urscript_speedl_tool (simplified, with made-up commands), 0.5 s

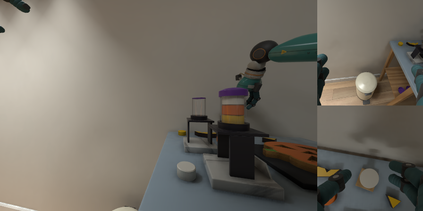R 387 3 507, 8 81 58, 99 -11 2, 58, tips 0 -38 145, 12 37 147, -12 37 146. L -334 -190 226, 35 48 80, 93 -5 -37, 126, tips 0 75 145, 12 -74 147, -12 -74 147. Base. Head -1 0. Camera 960, 0 0 100, 100 0 0

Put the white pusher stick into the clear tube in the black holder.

right: speedl(in_tool([-0.020, 0.002, 0.031, -0.01, 0.00, -0.01]), a=5)
right: rq_move(146)
right: set_thumb([0.000, 0.008, 0.000])
right: set_index([0.000, -0.009, 0.000])
right: set_middle([0.000, -0.006, 0.000])
left: speedl(in_tool([0.000, 0.000, 0.000, 0.00, 0.00, 0.00]), a=5)
left: rq_move(0)
left: set_thumb([0.000, 0.000, 0.000])
left: set_index([0.000, 0.000, 0.000])
left: set_middle([0.000, 0.000, 0.000])
set_base([0.000, 0.000, 0.000])
set_head([0.00, 0.00])
